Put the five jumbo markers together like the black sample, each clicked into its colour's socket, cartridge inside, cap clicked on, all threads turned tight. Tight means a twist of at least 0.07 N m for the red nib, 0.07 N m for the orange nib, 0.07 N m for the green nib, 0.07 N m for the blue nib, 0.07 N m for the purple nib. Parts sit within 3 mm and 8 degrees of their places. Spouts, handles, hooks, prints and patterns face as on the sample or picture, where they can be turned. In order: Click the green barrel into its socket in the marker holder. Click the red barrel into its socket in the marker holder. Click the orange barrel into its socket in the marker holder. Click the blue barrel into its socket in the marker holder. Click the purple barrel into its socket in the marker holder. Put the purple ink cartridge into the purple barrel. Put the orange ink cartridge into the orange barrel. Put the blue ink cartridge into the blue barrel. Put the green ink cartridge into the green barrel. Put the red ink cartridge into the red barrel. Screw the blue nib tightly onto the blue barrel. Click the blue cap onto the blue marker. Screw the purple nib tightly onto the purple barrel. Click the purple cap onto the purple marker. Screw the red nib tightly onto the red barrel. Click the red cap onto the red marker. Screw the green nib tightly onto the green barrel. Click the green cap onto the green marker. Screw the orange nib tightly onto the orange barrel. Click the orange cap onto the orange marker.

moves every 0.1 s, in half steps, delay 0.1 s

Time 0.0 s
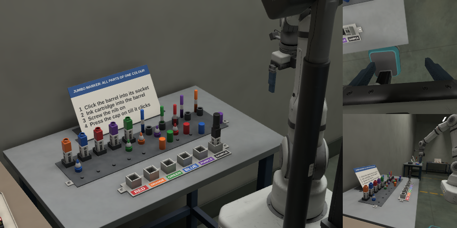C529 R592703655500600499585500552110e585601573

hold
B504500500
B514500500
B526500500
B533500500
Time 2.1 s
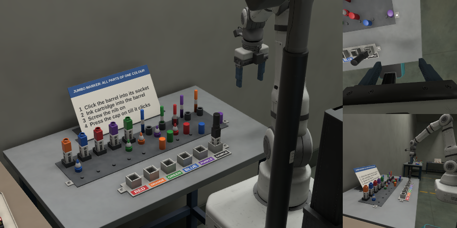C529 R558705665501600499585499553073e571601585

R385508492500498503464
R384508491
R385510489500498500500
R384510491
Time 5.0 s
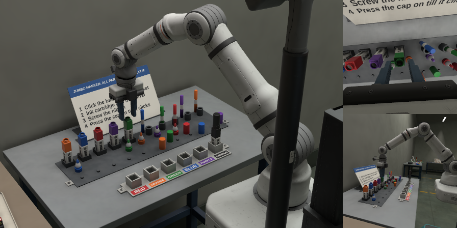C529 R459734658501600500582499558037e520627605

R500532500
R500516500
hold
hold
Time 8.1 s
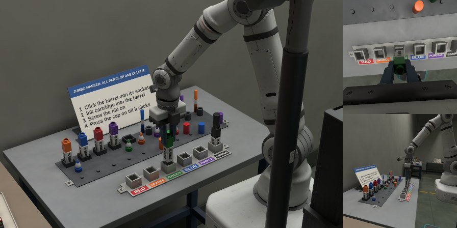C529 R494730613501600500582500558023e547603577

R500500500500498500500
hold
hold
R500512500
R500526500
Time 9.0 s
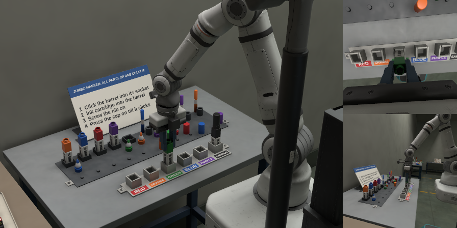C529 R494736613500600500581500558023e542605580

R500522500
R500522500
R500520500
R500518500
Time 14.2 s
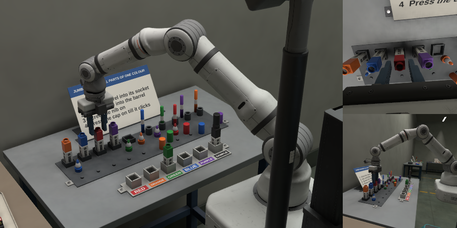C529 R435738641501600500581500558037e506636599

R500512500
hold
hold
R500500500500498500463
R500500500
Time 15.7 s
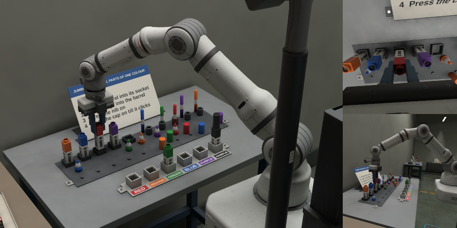C529 R435731640500600500581500559023e509633597

R541424437
R555450420
R563478408
R565494402
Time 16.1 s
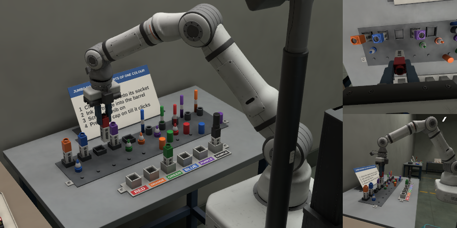C529 R445720625500600500581500559023e519619587

R566504401499502499500
R565508402
R565514405
R561522410
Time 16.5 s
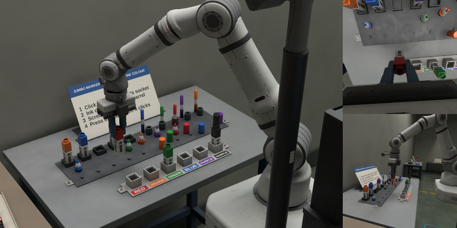C529 R457721608500600500581500558023e527612579

R552530426
R536534446
R520532469
R509524487
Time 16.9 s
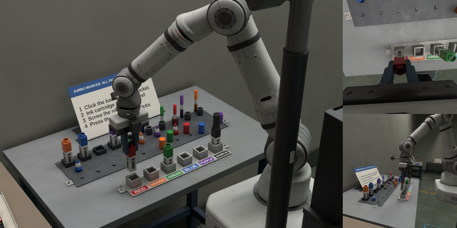C529 R466727595501600500581499558023e533607573

R504514496
hold
hold
hold
hold
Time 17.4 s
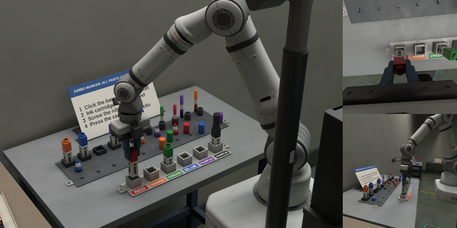C529 R467730593501600500581500558023e532608572

hold
R499498501
hold
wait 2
R500514500
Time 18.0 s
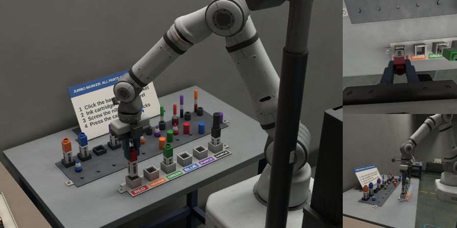C529 R466730594501600500581500558023e532608572

R501528501
R501536501
R500532500
R500528500
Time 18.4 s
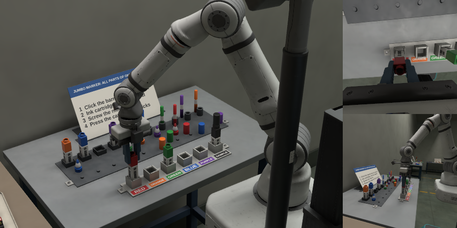C529 R467735594501600500581500558023e529609573

R500524500
R500522500
R500520500
R500518500
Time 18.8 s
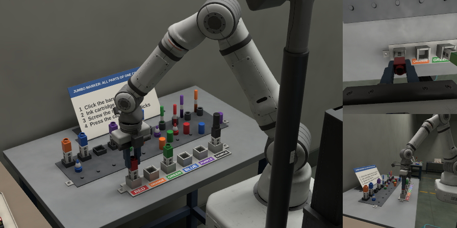C529 R467739594501600500581500558023e526611574

R500516500
R500516500
R500518500
hold
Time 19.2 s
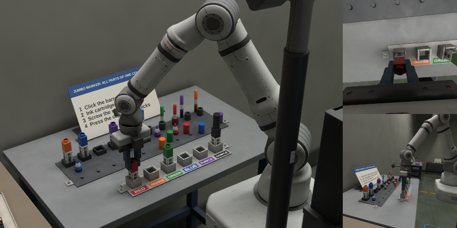C529 R467740594501600500581499558023e526611574

R499518501500500500500
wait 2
R499510501
R500502500
R500498500
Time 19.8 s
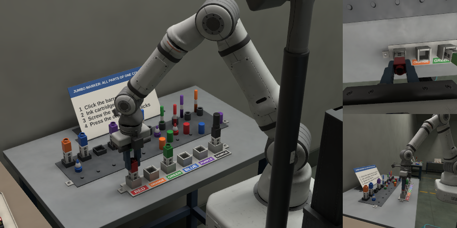C529 R467740594501600500581499558023e526611574

hold
R500496500
hold
hold
R500500500
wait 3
R500500500500500500514
hold
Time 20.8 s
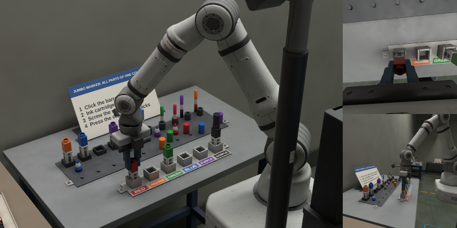C529 R467740594501600500581499558023e526611574

hold
hold
hold
hold
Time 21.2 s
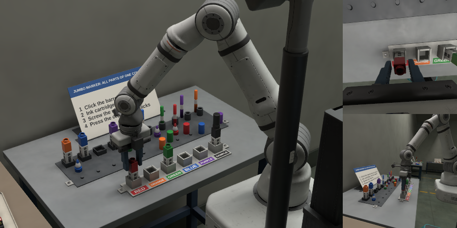C529 R467740594501600500581499558037e526611574

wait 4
R501500499
hold
hold
hold
R500474500
R497446503
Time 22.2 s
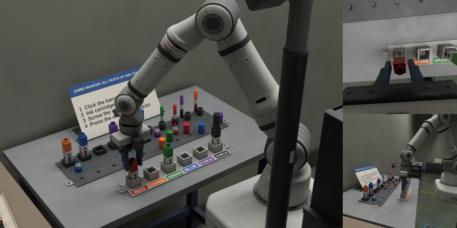C529 R467738593501600500581499558037e527611574

R486416509
R472410515
R446424529
R424448542
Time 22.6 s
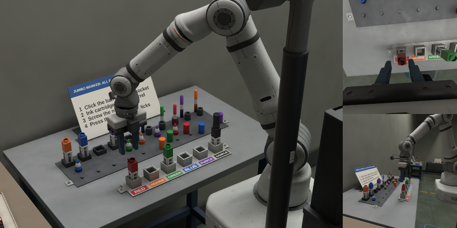C529 R461722597500600500581499558037e532608573

R409476549
R402492551
R402502551
R402506554501498501500
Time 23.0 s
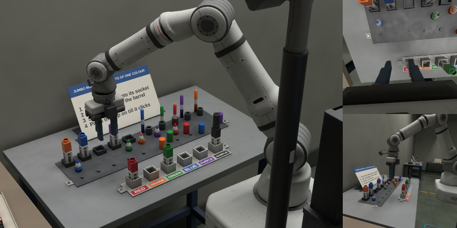C529 R442719607501600500581499558037e519616579

R403512552
R403514552
R405520551
R409526549
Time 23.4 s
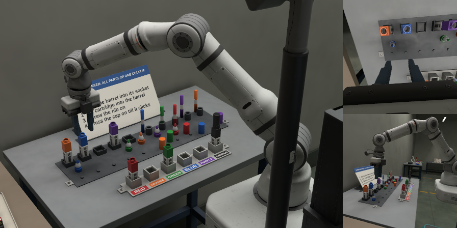C529 R423722617501600500581499559037e504631586

R425532540
R445534528
R470530515
R486522506
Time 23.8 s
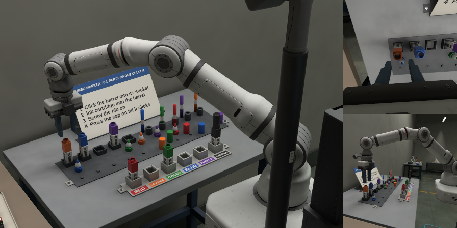C529 R411728623501600500581499559037e495646590

R496512502
hold
hold
hold
